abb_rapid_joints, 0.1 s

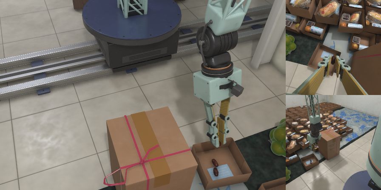R joints 1 93 92 -5 -25 -3, 795 -2 216, 34 3 -94, 10 -99 1, 16. Torso joints 55. Camera 1204 -461 977, -64 29 -72, 38 92 3
MoveAbsJ [1.0,92.8,92.4,-4.6,-25.4,-2.5], vmax, fine, tool0;
g_MoveTo 15.6;
Set_torso [54.6];

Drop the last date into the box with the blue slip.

MoveAbsJ [0.9,97.1,87.0,-12.5,-25.6,-2.9], vmax, fine, tool0;
g_MoveTo 14.0;
